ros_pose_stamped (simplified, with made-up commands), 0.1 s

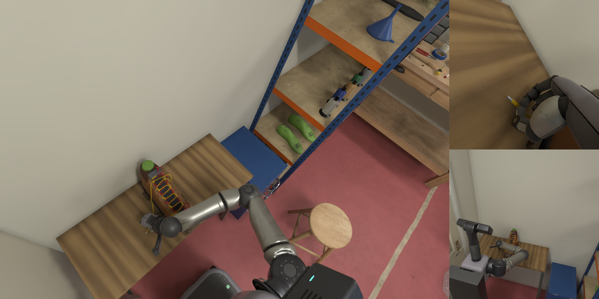R 508 27 18, 0 0 -100, 96 29 0, 0, tips 15 32 90, 16 45 91, 6 37 54, -8 35 49. Base. Camera 251 88 1043, 27 -46 -84, -68 -71 17
pose: {position: {x: 0.5084, y: 0.0273, z: 0.0181}, orientation: {x: -0.594, y: -0.804, z: -0.001, w: 0.001}}
gripper: {position: 0.0000}
thumb: {thumb_x: 0.0147, thumb_y: 0.0324, thumb_z: 0.0902}
index: {index_x: 0.0161, index_y: 0.0453, index_z: 0.0914}
middle: {middle_x: 0.0055, middle_y: 0.0371, middle_z: 0.0542}
ring: {ring_x: -0.0080, ring_y: 0.0347, ring_z: 0.0485}
base: {forward: 0.0000, left: 0.0000, turn_left: 0.000}

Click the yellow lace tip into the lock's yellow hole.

pose: {position: {x: 0.4992, y: 0.0501, z: 0.0933}, orientation: {x: -0.579, y: -0.815, z: -0.011, w: -0.024}}
thumb: {thumb_x: 0.0154, thumb_y: 0.0362, thumb_z: 0.0884}
index: {index_x: 0.0161, index_y: 0.0416, index_z: 0.0891}
middle: {middle_x: 0.0056, middle_y: 0.0372, middle_z: 0.0542}
ring: {ring_x: -0.0079, ring_y: 0.0342, ring_z: 0.0491}
base: {forward: 0.0000, left: -0.0002, turn_left: 0.000}
